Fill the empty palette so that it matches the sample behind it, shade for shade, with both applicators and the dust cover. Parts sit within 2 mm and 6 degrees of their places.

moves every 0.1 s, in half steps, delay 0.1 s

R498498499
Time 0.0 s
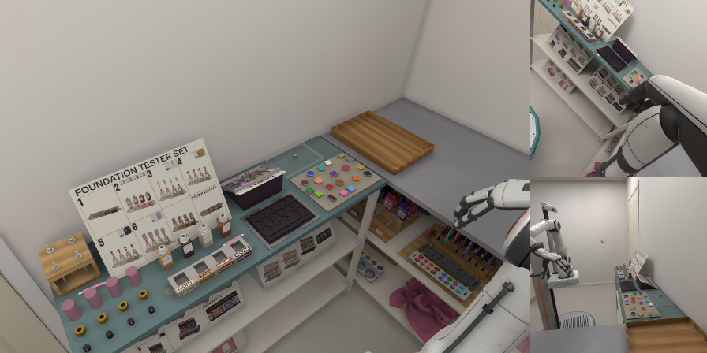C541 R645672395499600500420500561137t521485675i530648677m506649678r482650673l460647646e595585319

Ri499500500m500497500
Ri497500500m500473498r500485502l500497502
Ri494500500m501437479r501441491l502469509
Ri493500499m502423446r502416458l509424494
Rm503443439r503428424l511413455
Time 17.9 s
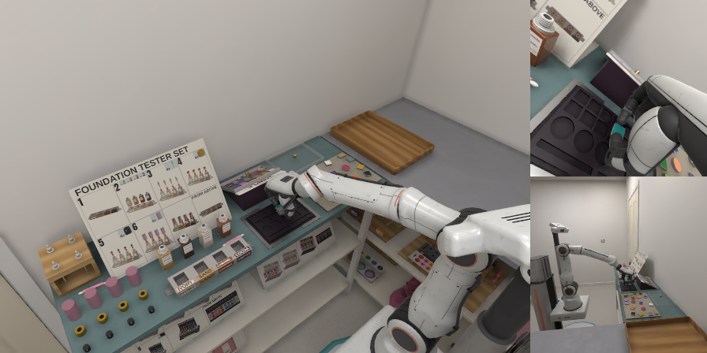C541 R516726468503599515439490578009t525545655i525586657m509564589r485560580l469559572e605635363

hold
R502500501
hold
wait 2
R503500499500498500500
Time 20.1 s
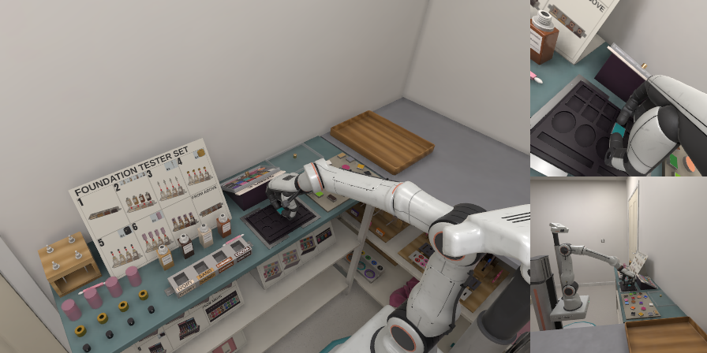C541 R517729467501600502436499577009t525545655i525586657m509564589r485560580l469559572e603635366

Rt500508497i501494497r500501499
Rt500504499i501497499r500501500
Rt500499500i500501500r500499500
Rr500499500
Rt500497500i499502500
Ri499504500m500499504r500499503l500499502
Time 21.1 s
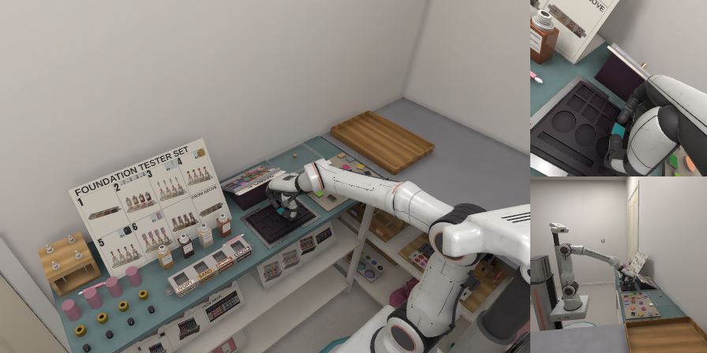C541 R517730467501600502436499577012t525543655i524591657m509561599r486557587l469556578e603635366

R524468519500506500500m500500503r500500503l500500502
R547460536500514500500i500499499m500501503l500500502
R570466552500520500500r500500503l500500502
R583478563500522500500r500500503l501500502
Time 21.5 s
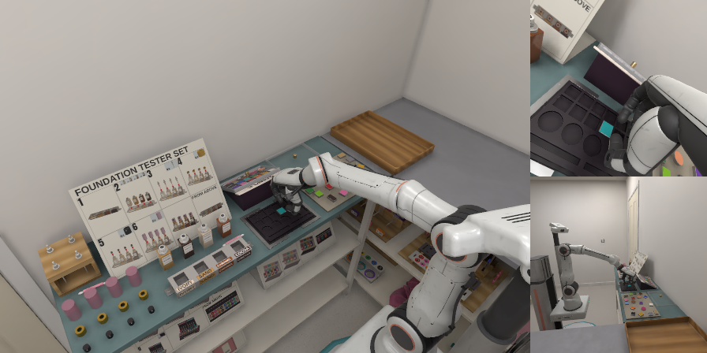C541 R524724473501600502442499582012t525543655i524591657m509561604r486557590l469556580e604635365

R587484567500524500500r500500503l501500502
R586492565501524498500l501500503
R586496565501524498500
R587498567501524498500
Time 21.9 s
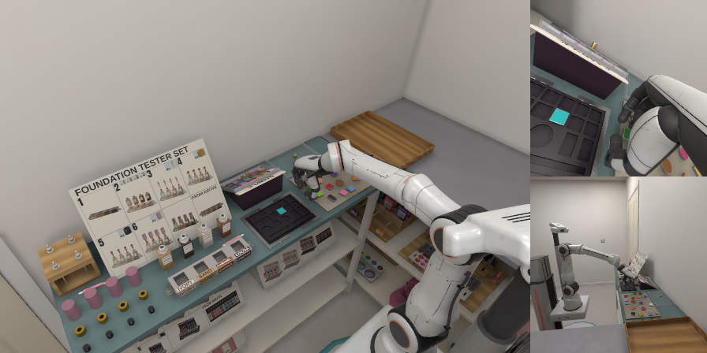C541 R540721486500600501455499590012t525543655i525590656m509562605r486557593l470556583e603635366

R587500567501524498500
R587500567502524496500
R586500565502524496500
R588500565501526498500
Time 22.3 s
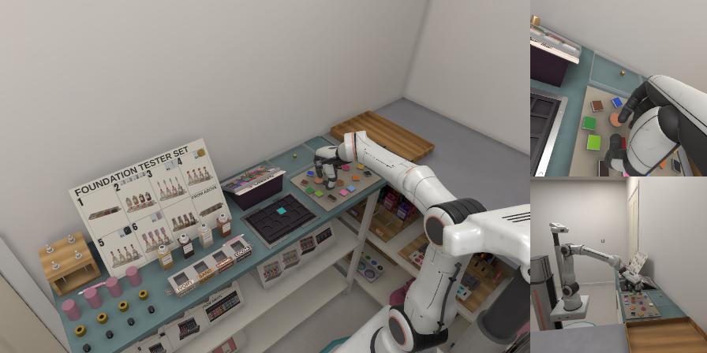C541 R561721502500600501474500597012t525543655i525590656m509562605r486557594l470556584e602636375

R587500567501526498500
R583500567502528496500
R582498569504530497500
R575498566503532499500
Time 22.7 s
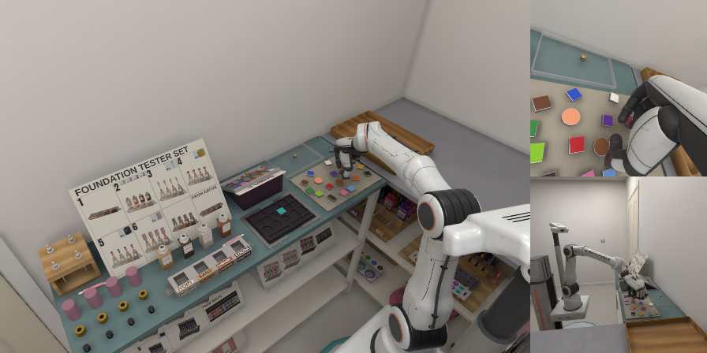C541 R579721517500600500495500600012t525543655i525590656m509562605r486557594l470556584e602638386

R566500561501536498500
R552500557502538496500
R538498550502538496500
R523498540504536497500
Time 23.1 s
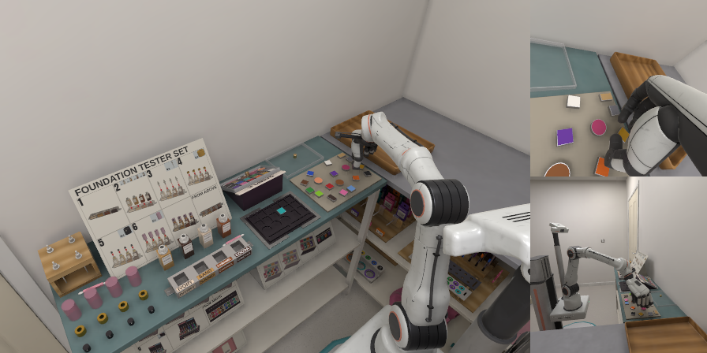C541 R593721530500600499522501598012t525543655i525590656m509562605r486557594l470556584e601642397

R511500532504536497500
R500500527501536498500
R491498522501536498500
R487500518501536498500
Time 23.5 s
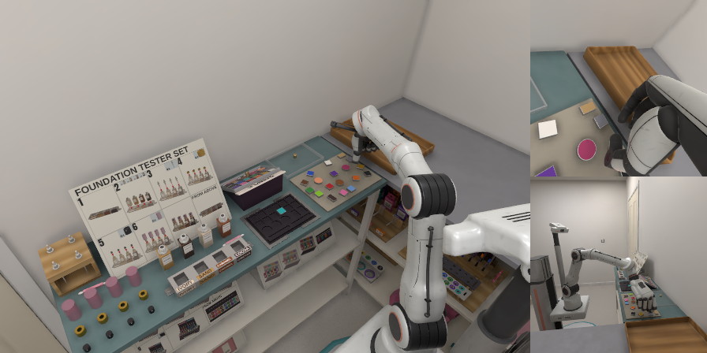C541 R595721537500600500548501588012t525543655i525590656m509562605r486557594l470556584e598646405

R483502516501536498500
R483506516500536500500
R483510516500536500500
R487518514498530499500
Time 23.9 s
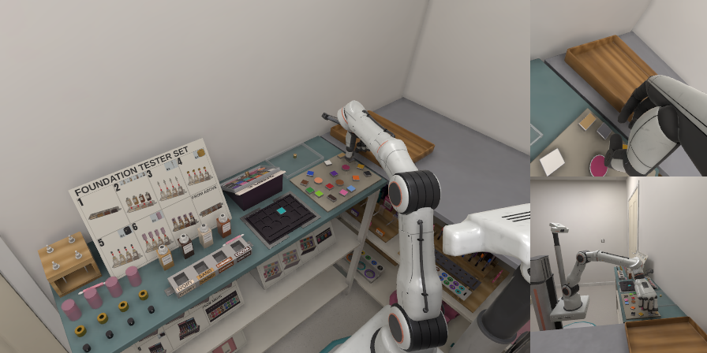C541 R592722541499600500570501571012t525543655i525590656m509562605r486557594l470556584e594652414

R490524511498522499500
R495518506501512498500
hold
hold
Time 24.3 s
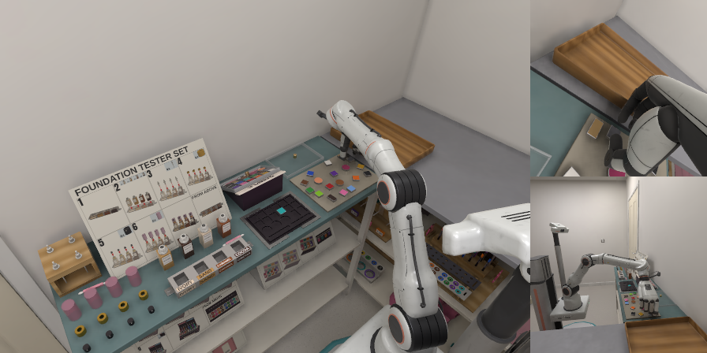C541 R591726544500600500580500561012t525543655i525590656m509562605r486557594l470556584e592655419

R499500497
R499500497
R499502497500502500500
R497506496500506500500
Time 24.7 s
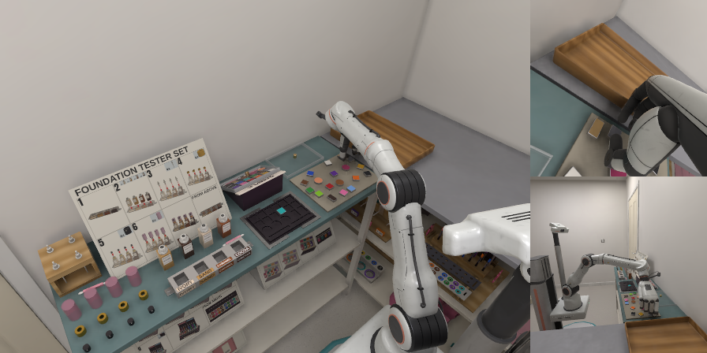C541 R590726544500600500580500561012t525543655i525590656m509562605r486557594l470556584e591656419

R497508496498508499500
R499508497
R501508498500502500500
R501506498
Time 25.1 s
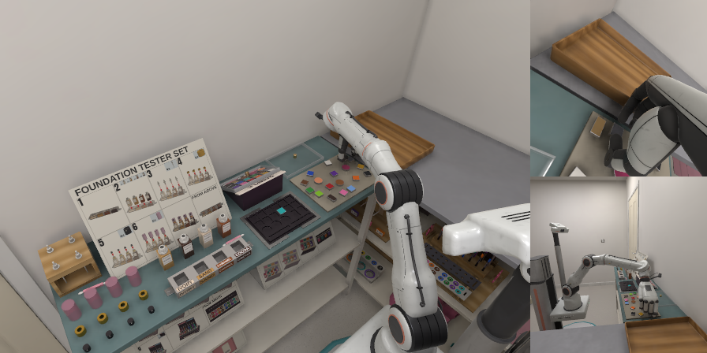C541 R590728543500600499582500557012t525543655i525590656m509562605r486557594l470556584e591657420

hold
R501500498
hold
hold
hold
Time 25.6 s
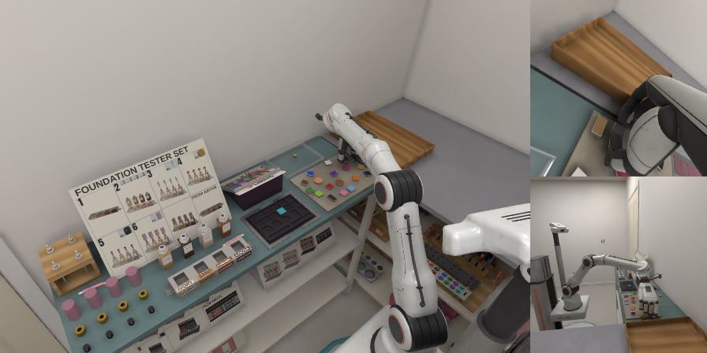C541 R590729543500600499582500557012t525543655i525590656m509562605r486557594l470556584e591657421

hold
R500496496
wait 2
R499498497
hold
Rt500503499i500497500
Rt500505499i501495500
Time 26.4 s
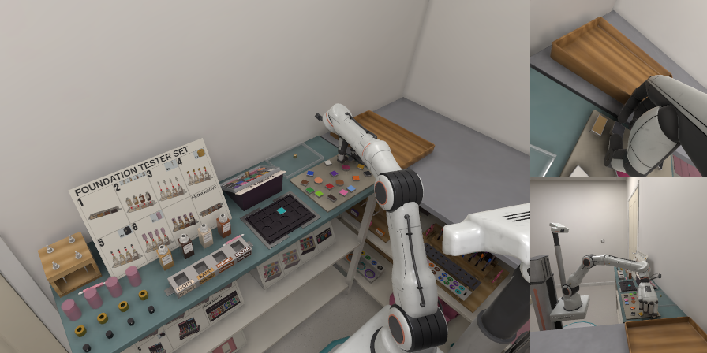C541 R590729543500600499582500557012t525543655i525590656m509562605r486557594l470556584e590657420

Rt500505500
Ri501495500
Rt500499499i500498499
Rt500502498i500496498m500500497r500500497l500500498
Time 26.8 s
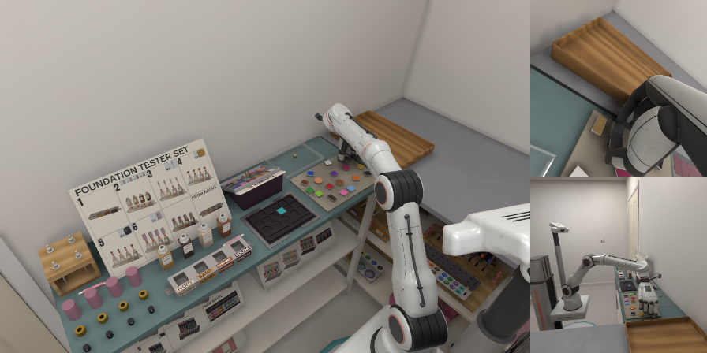C541 R590729543500600499582500557007t525546655i525587657m509562605r486557594l470556584e591657420

Rt501506496i501494496m500499495r500500496l501500496
Ri501494497r500500496
R499494497t501509497i501493497m500500495r500500496l501501496
R493472492500496500500m500500495r500500496l501501496
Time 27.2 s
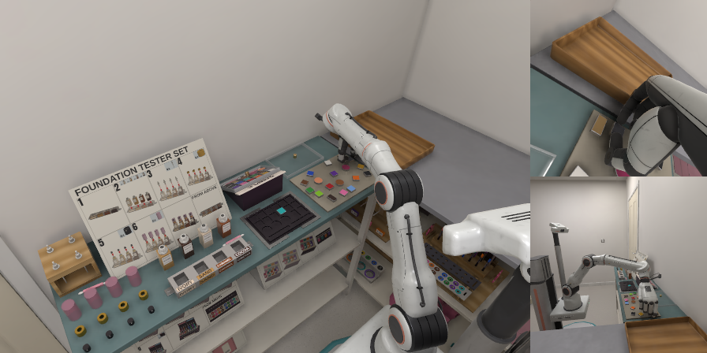C541 R590729543500600499582500557007t525545654i525586656m509561600r486557590l470556581e590657420

R484448483500490500500t500508497r500500496
R461438461501480498500m500500496r500501496l500501497
R440446440499470497500m500500496r500501496l500501497
R428460429499466497500
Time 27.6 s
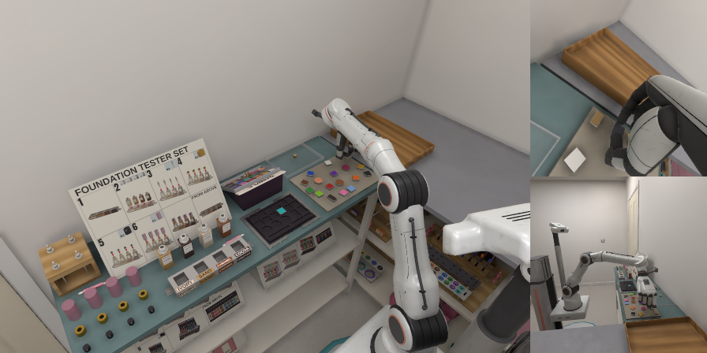C541 R584719537501600500575499566007t525546655i525587657m509562595r486558585l470557576e590652415

R426474428499464497500m500501496r499501496l500501497
R425486426499462497500
R427490426501462498500
R425494426501462498500m500502498r500502499l500501499
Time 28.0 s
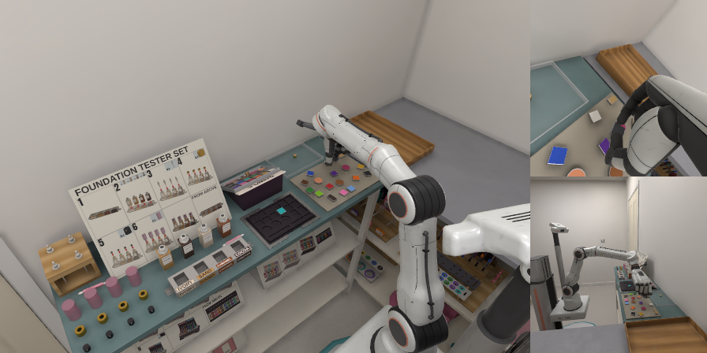C541 R566714520505600501551497586008t525546655i525587657m509563590r486558580l469559573e592641393

R425496426501462498500
R425498426500462500500
R425498426498462499500r499502499
R427498426500462500500
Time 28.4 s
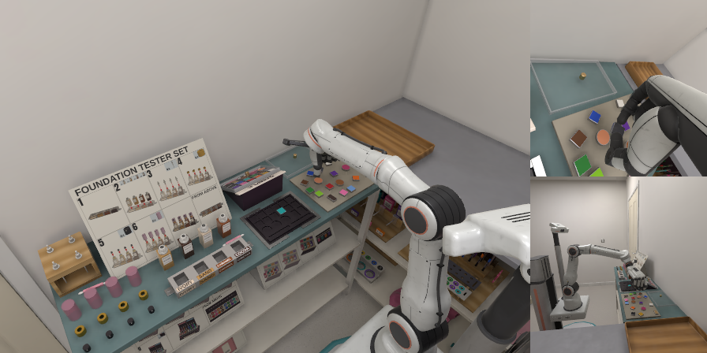C541 R550714503507600503524495597009t525546655i525587657m509564589r486560580l469560572e595637380

R427498426500462500500
R427498426501464498500
R426498428500464500500
R425498426500462500500
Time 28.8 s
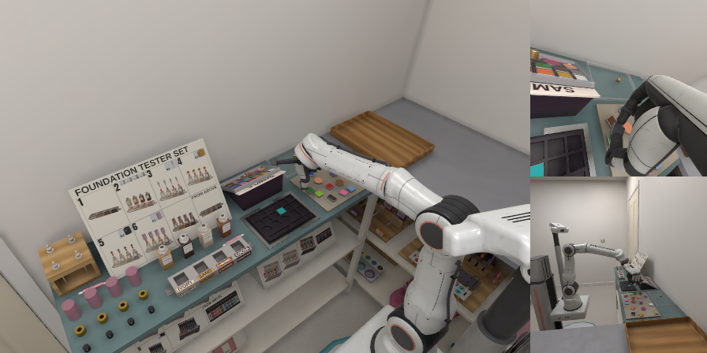C541 R533714488507599507496493600009t525546655i525587657m509564589r485561579l469560572e599635371

R427498426500462500500
R427500426500462500500
R428504429500462500500
R427508426501462503500
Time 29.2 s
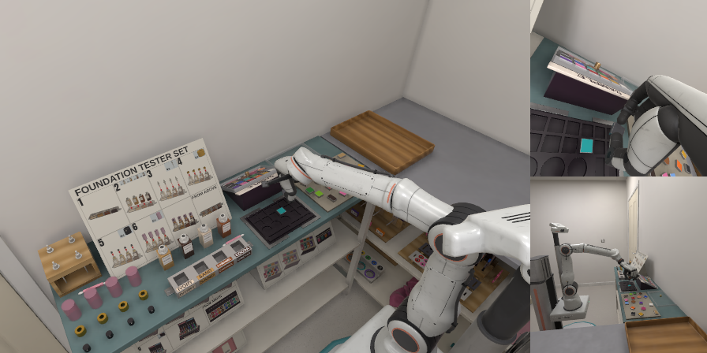C541 R519714473507599510471492595009t525546655i525587657m509564589r485561579l469560572e602635366

R428514429501462503500
R430524430499462502500
R434538434499466502500
R453546455499476502500
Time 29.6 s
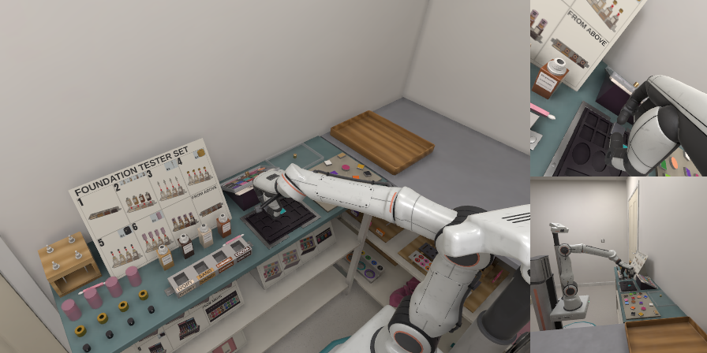C541 R502720456504599514443491581009t525546655i525587657m509564589r485561579l469560572e604635364

R475544474499486502500
R491528491
hold
hold
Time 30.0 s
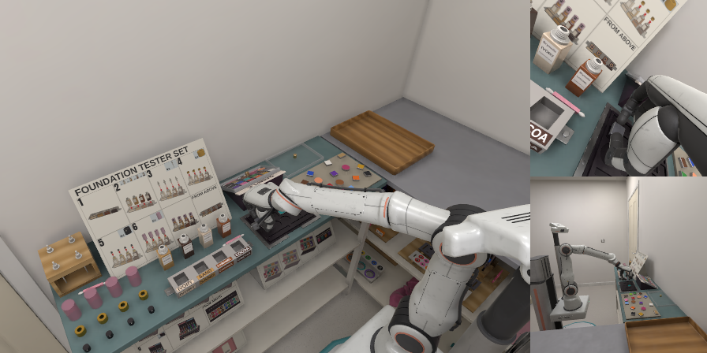C541 R498726453503599515438491578009t525546655i525587657m509564589r485561579l469560572e603635365

hold
R502498501499500502500
hold
R503502499
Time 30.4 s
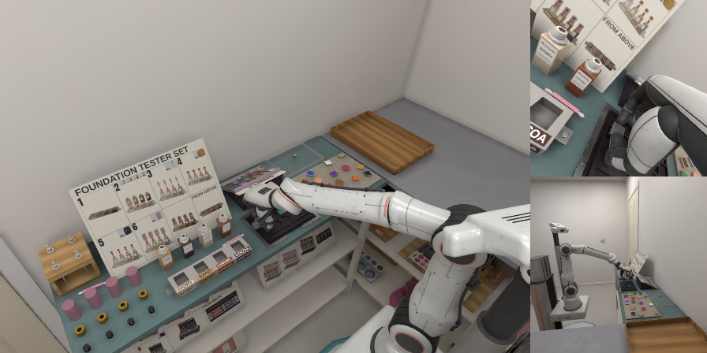C541 R498726453502599514438490578009t525546655i525587657m509564589r485561579l469560572e603635365

R504506500
R504508502
R502506501
R500504500
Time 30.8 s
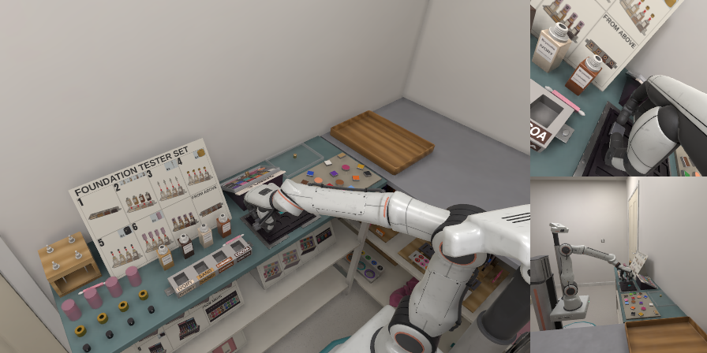C541 R499727453502599514438490578009t525546655i525587657m509564589r485561579l469560572e603635365

R501502498
R502500496
R501498494
R502500496497500501500
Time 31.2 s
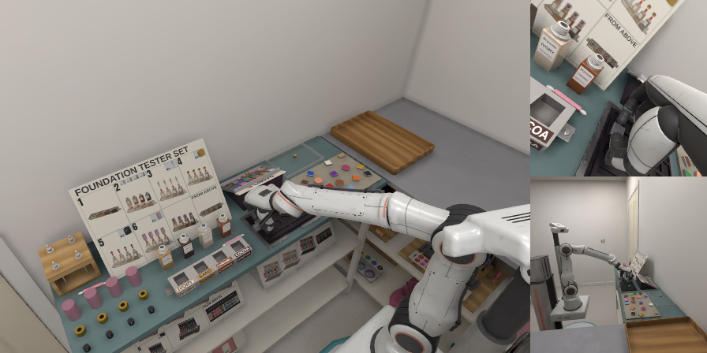C541 R499728452502599514438490578009t525546655i525587657m509564589r485561579l469560572e603635365

R502502501488500501500
R502504505483500503500
R502504505485500504500
R503502504490500502500
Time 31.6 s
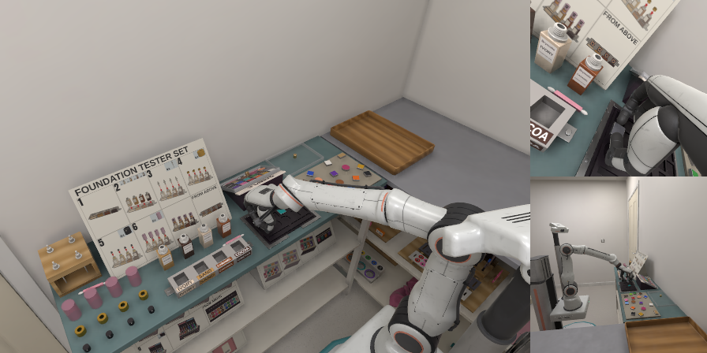C541 R499729452501600505438496578009t524546655i525587657m509564589r485561579l469560572e601635366

hold
R502500501
hold
hold
hold
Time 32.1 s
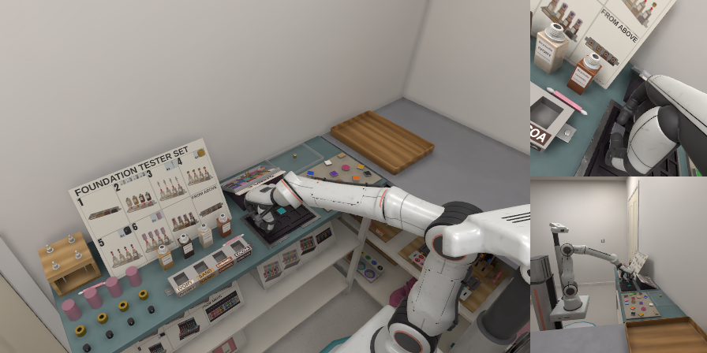C541 R499729453501600503438498578009t524546655i525587657m509564589r485561579l469560572e600635367

hold
R502500501
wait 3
Rt501504498i501496498
R502498501t500499500i500499500
R502496501i500501500
Rt500498500i500502500
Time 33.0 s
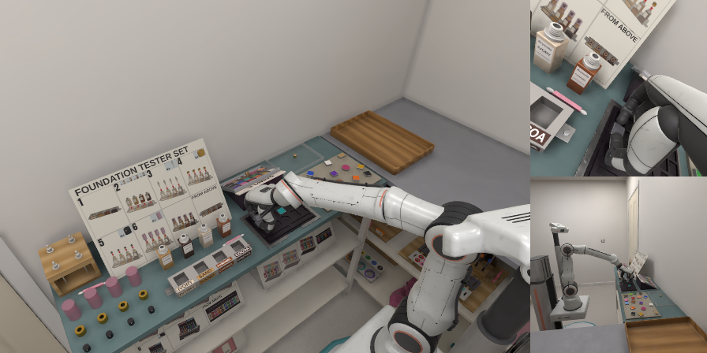C541 R499729453501600502438498578009t524545655i525586657m509564589r485561579l469560572e600635367

R503498499t500497500i500503500
Rt500498500i500503500m500498507r500499502l500499502
Rm500499508r500497509l501497507
Rm500499508r500498506l501498505
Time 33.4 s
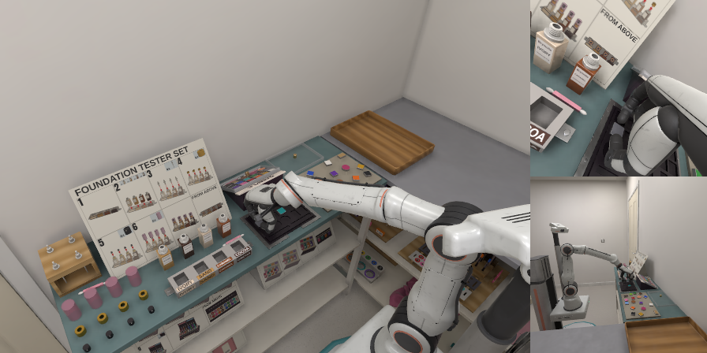C541 R499729453501600503438498578012t524543655i525590657m509563592r485560581l468559573e600635367

R507490504m500500509r500498509l501498508
R520472510t500501500m500499508r500499507l501499506
R540462522500496500500m500499506
R566464534500494500500
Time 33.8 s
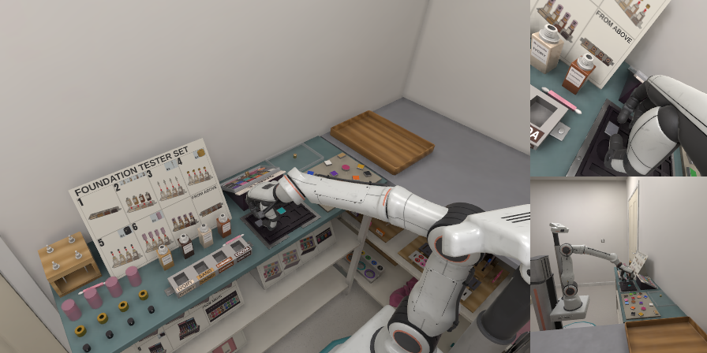C541 R502726454501600503438498578012t524543655i525590657m509562603r486558592l469556583e602635366

R583476545498492499500m500500502r500500501l500500501
R590484548498492499500
R591492551498492499500
R589496550500490500500
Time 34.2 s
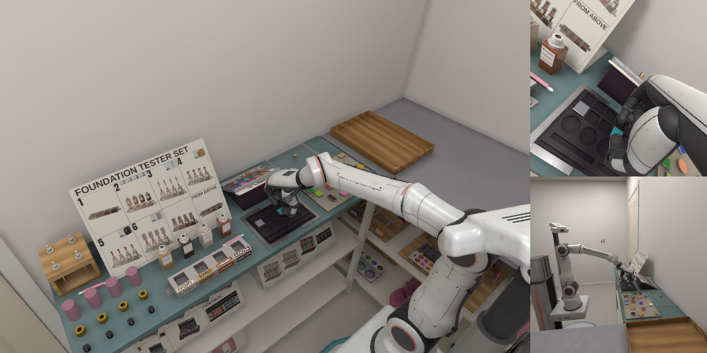C541 R521721466500600501432499574012t524543655i525590657m509562606r486558593l469556584e606635362

R591498551500490500500
R588500552499490497500
R583500558499490497500
R577500565499488497500
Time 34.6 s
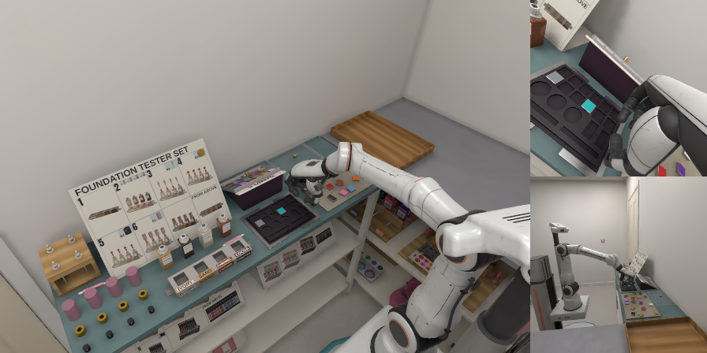C541 R538721476499600501427499569012t524543655i525590657m509562606r486558593l469556584e605635362

R561500575499484497500
R534500586499480497500
R499504589498478499500
R467510582498478499500
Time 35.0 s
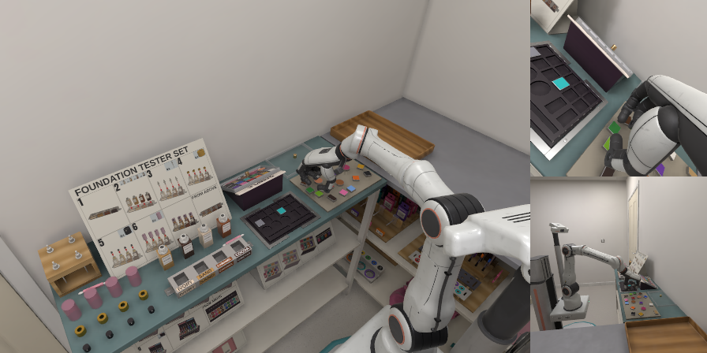C541 R548720493500600500419500558012t524543655i525590657m509562606r486558593l469556584e601636376

R458518564500482500500
R467526540503490499500
R482522518502496501500
R494510504
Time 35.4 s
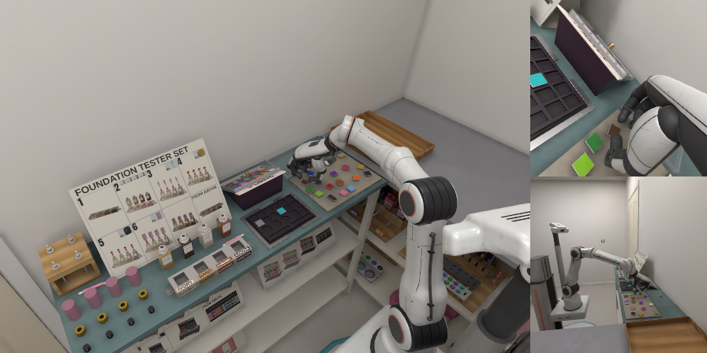C541 R540726505501600498412502548012t524543655i525590657m509562606r486558593l469556584e596642397

R501498498504500502500
R501496498
hold
hold
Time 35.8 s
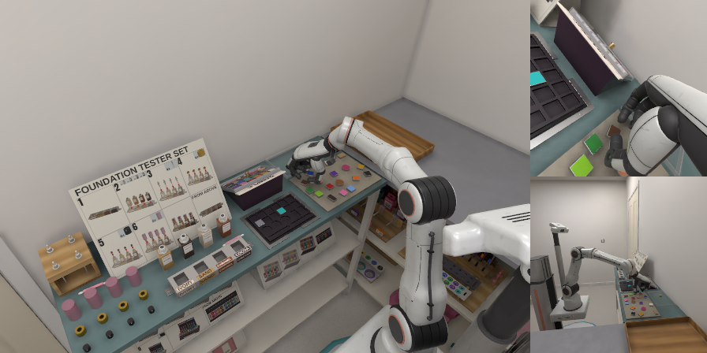C541 R540726506500600499412500548012t524543655i525590657m509562606r486558593l469556584e596642397

hold
R500498496
hold
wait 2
R501504498
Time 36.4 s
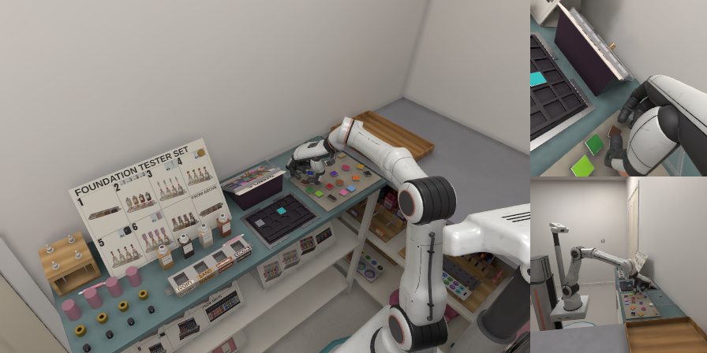C541 R540726505500600499412500548012t524543655i525590657m509562606r486558593l469556584e596642396

R501510498
R501514498
R501512498
hold
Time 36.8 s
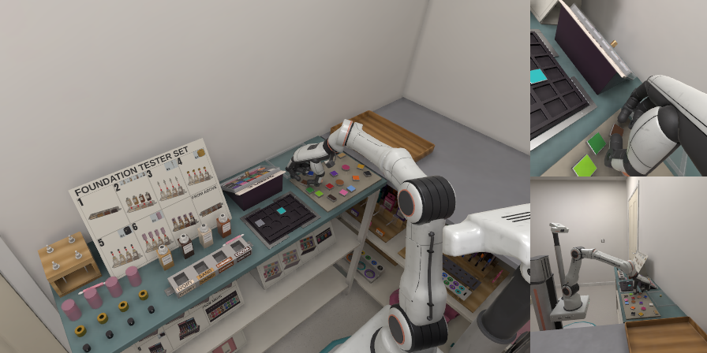C541 R539729505500600499412500548012t524543655i525590657m509562606r486558593l469556584e596642397

hold
R501498498
hold
Rt500502500i500497500
Rt500505500i500494500
hold
Ri501494500
